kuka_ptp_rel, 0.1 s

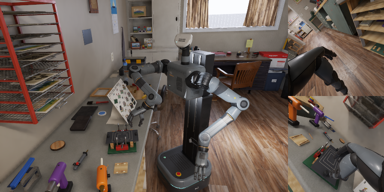R joints 90 22 -95 105 45 -92 124, 525 109 895, 15 -3 -99, 95 -27 15, 40, tips 17 19 124, 26 76 125, 6 74 125, -15 72 121. L joints -53 37 -9 116 -21 -43 84, 240 435 634, 0 0 -100, -71 -70 0, 96, tips 17 13 122, 29 -106 123, 6 -107 125, -18 -107 121. Torso joints 603. Base. Camera 902 1078 1568, -38 -83 -41, -90 43 -4

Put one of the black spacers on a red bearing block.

R: GRIP(84.8)
R: SET_thumb({thumb_x 0.0, thumb_y -8.3, thumb_z -1.7})
R: SET_index({index_x 0.7, index_y 8.3, index_z -1.4})
R: SET_middle({middle_x 0.0, middle_y 10.7, middle_z -0.7})
R: SET_ring({ring_x 0.6, ring_y -10.8, ring_z -19.4})
